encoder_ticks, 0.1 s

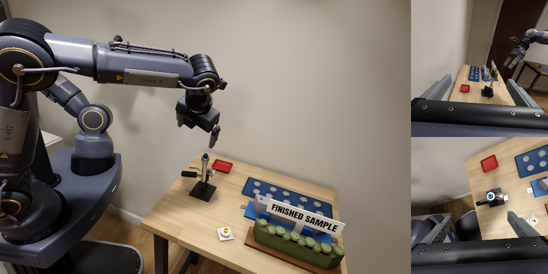R joints -37 33 -11 73 14 75 143, 466 58 287, -6 45 -89, 87 -41 -26, 110. L joints 19 -53 -44 120 39 77 92, 182 376 378, 93 -34 -13, -32 -94 11, 110. Torso joints 487. Base. Camera 535 -544 606, -6 88 -48, 99 11 9
1631,2426,1925,2879,2204,2898,3672,110,2267,1450,1546,3415,2488,2921,3095,110,487,0,0,2048

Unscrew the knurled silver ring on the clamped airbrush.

1571,2498,1890,2789,2138,2951,3772,110,2267,1450,1545,3415,2488,2921,3095,110,486,0,0,2048
